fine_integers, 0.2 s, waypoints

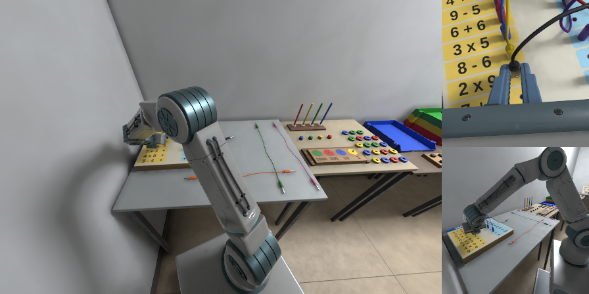R 656 169 87, 60 -33 -73, -48 -87 -1, 13. Base. Head -23 43. Camera 0 117 587, 67 -29 -68, -39 -92 0
65563,16867,8740,26817,-6976,10540,1257,0,0,0,-4058,7494

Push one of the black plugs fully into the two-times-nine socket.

65555,16885,8703,26823,-6980,10540,13,0,0,-1,-4056,7495
